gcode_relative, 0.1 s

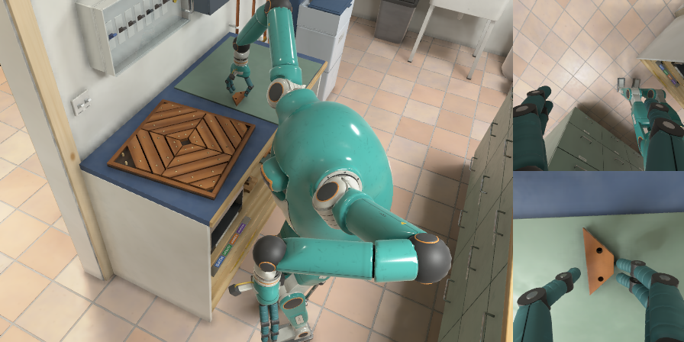R 109 -695 48, 0 -1 -100, 78 -63 1, 50, tips 0 -34 146, 12 33 147, -12 33 147. L 301 415 225, 0 -1 -100, 0 -100 1, 126, tips 0 75 145, 12 -74 147, -12 -74 147. Base. Camera 493 887 1209, -21 -67 -71, -97 24 6

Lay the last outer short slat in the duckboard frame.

T1 G91 G1 X1.4 Y0.3 Z-5.0 A0.0 B0.0 C0.0 S49.8
